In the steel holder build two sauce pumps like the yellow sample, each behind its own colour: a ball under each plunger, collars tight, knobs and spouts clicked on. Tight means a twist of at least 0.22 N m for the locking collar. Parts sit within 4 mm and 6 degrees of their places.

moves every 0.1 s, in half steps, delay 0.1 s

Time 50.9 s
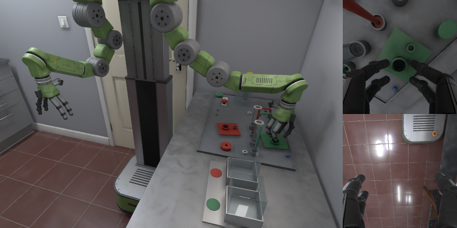C531 R362620455500600500595500469126t518426647i518574647m482574647r482426647e399585516 L624648443499600500593501538038t518527647i518473646m482473646r482527646e552579469

L498536501
L498518501
L499504503
hold
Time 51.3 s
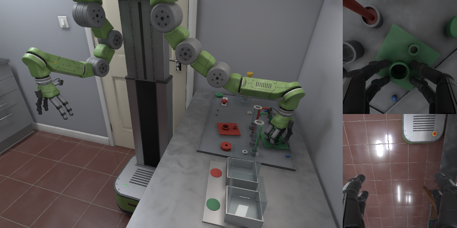C531 R362620455500600500595500469126t518426647i518574647m482574647r482426647e399585516 L624654443500600500593500537038t518527647i518473646m482473646r482527646e552580469

hold
Lt500497499i500502500m500502500r500498500
Lt500491499i500507500m500508500r500492500
Lt500488500i500511500m500511500r500489500
Lt500490500i500511500m500511500r500489500
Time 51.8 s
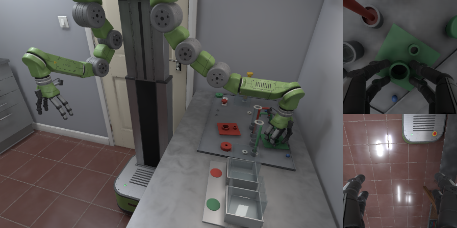C531 R362620455500600500595500469126t518426647i518574647m482574647r482426647e399585516 L624654443500600500593500537032t518523646i518475646m482475646r482525646e552580469

Lt500500499i500502499m500502499r500498499
Lt500497497i500508496m500507496r500494497
Lt500491495i500514494m500513494r500488494
Lr500487495
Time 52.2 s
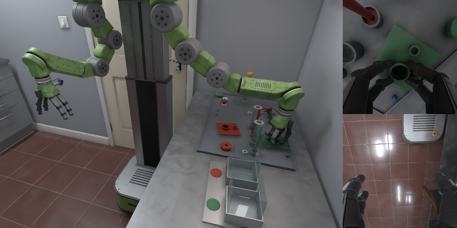C531 R362620455500600500595500469126t518426647i518574647m482574647r482426647e399585516 L624654443500600500593500537022t519519646i518481646m482481646r482518646e552580469

Li500512496
Lr500489496
L498496501
L498488501
L498474501500498500500
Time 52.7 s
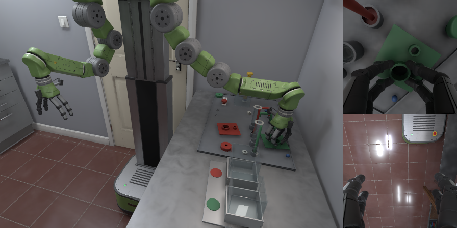C531 R362620455500600500595500469126t518426647i518574647m482574647r482426647e399585516 L624654443500600500593500537020t519518645i518482645m482483645r482517645e552580469

L498450490500490500500
L499430474500480500500
L500420441500472500500t500490496i500514495m500513495r500486495
L498420411500466500500t500488496i500517494m500516494r500484494
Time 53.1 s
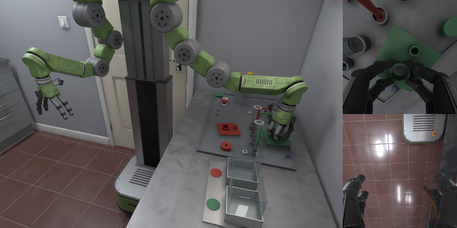C531 R362620455500600500595500469126t518426647i518574647m482574647r482426647e399585516 L624646441500600500590500543020t519518645i518482645m482483645r482517645e552579468

L492422394500464500500t499487495i500519492m500518493r500482492
L480426391500460500500
L467430392497456499500
L457432394497454497500
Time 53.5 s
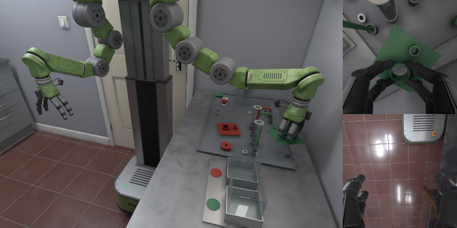C531 R362620455500600500595500469126t518426647i518574647m482574647r482426647e399585516 L622630420501600500576500565018t519517645i518482645m482483645r482516645e554571457

L445438397497452499500
L439444398496450500500
L429458400491448500500
L419470403488446497500
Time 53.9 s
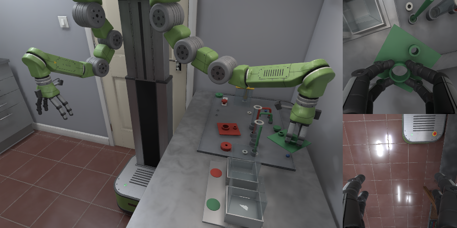C531 R362620455500600500595500469126t518426647i518574647m482574647r482426647e399585516 L613619401502600499553500585018t519517645i518482645m482483645r482516645e550567446

L412480406485446496500
L406488408488446497500
L404494412494448501500
L406500413502450505500
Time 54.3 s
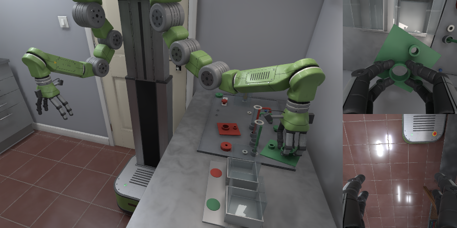C531 R362620455500600500595500469126t518426647i518574647m482574647r482426647e399585516 L594613378507599492514507599018t519517645i518482645m482483645r482516645e540571439

L416502419507456510500
L428504432509462511500
L453510458507472510500
L476516480503482507500
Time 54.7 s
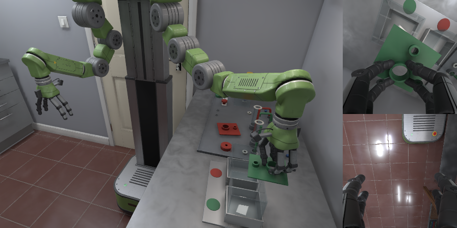C531 R362620454500600500595500469126t518426647i518574647m482574647r482426647e399585516 L576615361503600498481502598018t519517645i518482645m482483645r482516645e533564427

L490512498500490504500
hold
L500496504
hold
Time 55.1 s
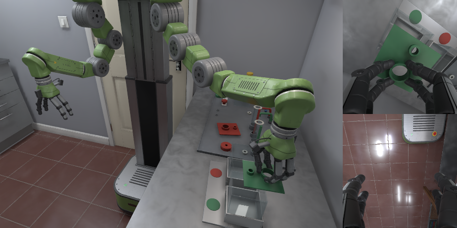C531 R362620455500600500595500469126t518426647i518574647m482574647r482426647e399585516 L573617358500600500472500596018t519517645i518482645m482483645r482516645e533561425

L496498502
L489498500
L479500496501500502500
L462504493
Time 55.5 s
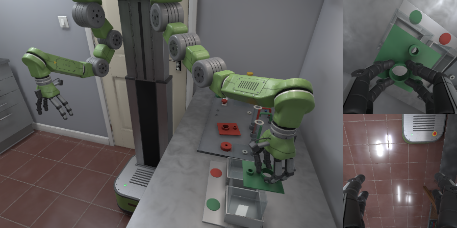C531 R362620454500600500595500469126t518426647i518574647m482574647r482426647e399585516 L572617358500600500473500596018t519517645i518482645m482483645r482516645e533562425

L449508490501500502500
L457512493t500487494r501483493
L475512498
L489514500
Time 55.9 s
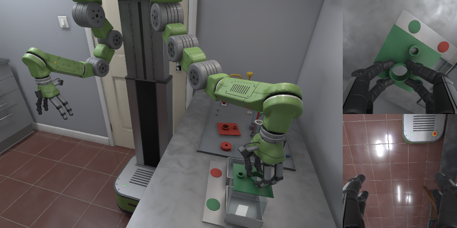C531 R362620455500600500595500469126t518426647i518574647m482574647r482426647e399585516 L564619356499600501473499596018t519517645i518482645m482483645r482516645e529564424

L496512502
L502508504
L500508504
L499508503
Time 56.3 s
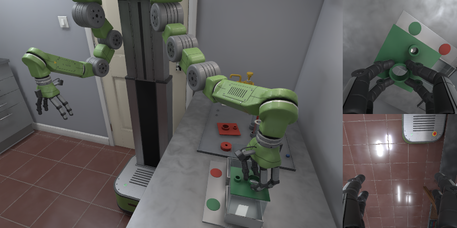C531 R362620455500600500595500469126t518426647i518574647m482574647r482426647e399585516 L563622356499600501473499596018t519516645i518482645m482483645r482516645e528565424

L497508503
hold
hold
hold
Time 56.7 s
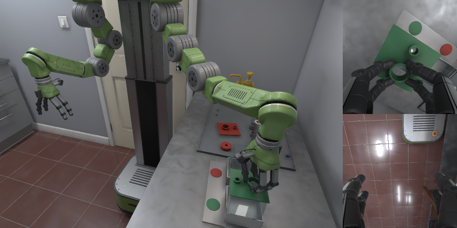C531 R362620455500600500595500469126t518426647i518574647m482574647r482426647e399585516 L563624356499600501472499596018t519516645i518482645m482483645r482516645e528565424

L499498503t499494497i500510496m500509497r500491497
Lt500501500i500501500m500501500r500499500
Li500499500m500499500r500501500
Lt500501500i500499500m500499500r500501500
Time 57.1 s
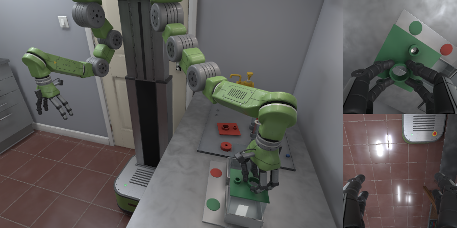C531 R362620455500600500595500469126t518426647i518574647m482574647r482426647e399585516 L563624356499600501473499596021t519518645i518481645m482482645r482518645e528565424

Lt500501500i500498500m500498500r500501500
Lt500502500i500498500m500497500r500502500
Lt500506500i500493500m500493500r500507500
Lt499508501i500492501m500492501r500509501
Lt499505501i500495501m500493501r500506501
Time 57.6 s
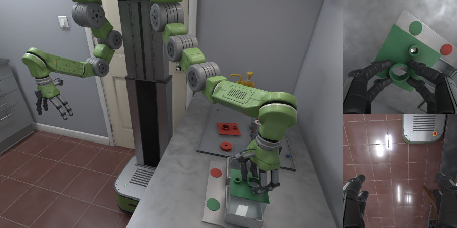C531 R362620455500600500595500469126t518426647i518574647m482574647r482426647e399585516 L563624356499600501473499596031t519523645i518476645m482477645r482523645e528565424

Li500497501m500494501
L499492503t500501501
L499484503m500497501
L499476503m500500501
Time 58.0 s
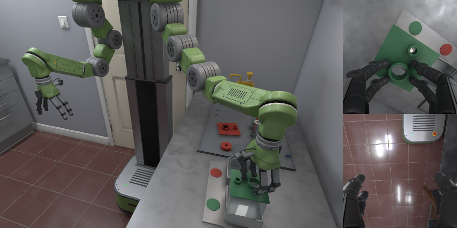C531 R362620455500600500595500469126t518426647i518574647m482574647r482426647e399585516 L563624356499600501473499596039t518527647i518472646m482471646r482527646e528565424

L497474503m500502500
L497478503
L497488503
hold
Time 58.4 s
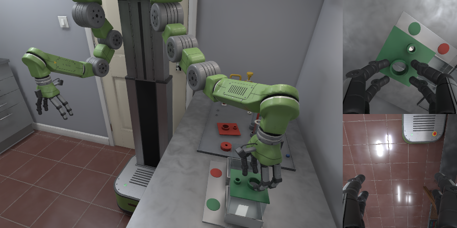C531 R362620455500600500595500469126t518426647i518574647m482574647r482426647e399585516 L563620356499600500473499596039t519528647i518472647m482472647r482527646e528565424

hold
hold
L499484507
L500470515
L503466545
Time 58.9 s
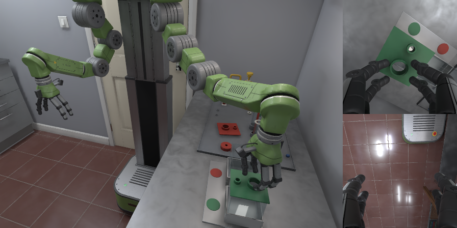C531 R362620454500600500595500469126t518426647i518574647m482574647r482426647e399585516 L563619356499600501472499596039t519528647i518472647m482472646r482527646e528564424

L503472580500502500500
L502486613
L506494631501502502500
L506502640
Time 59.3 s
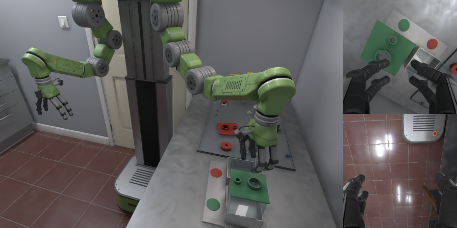C531 R362620454500600500595500469126t518426647i518574647m482574647r482426647e399585516 L564613370499600500473500596039t519528647i518472647m482472646r482527646e527573434

L506504642503502501500
L506510640
L506516640503504501500
L507524639
